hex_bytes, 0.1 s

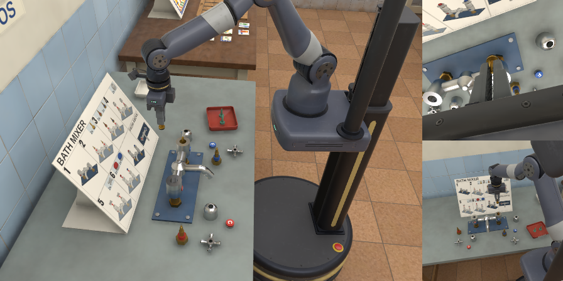R -139 724 914, 0 100 0, 14 0 99, 5. Base. Camera 1732, 1 66 75, 100 -2 0

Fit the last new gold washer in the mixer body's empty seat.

77A6C18027EA8087DBFF3800800800
